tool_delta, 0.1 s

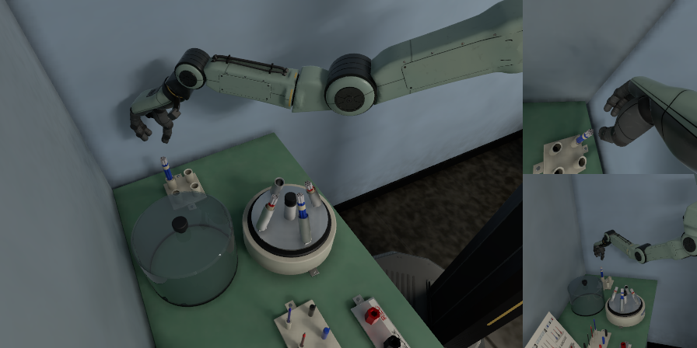R -302 634 693, -10 99 3, -96 -10 26, 35, tips 19 29 149, 31 83 150, 8 83 150, -13 49 80. Base. Camera 1669, -1 76 65, 100 2 0

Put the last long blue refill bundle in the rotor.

R500500505500500500501t500500500r500500500
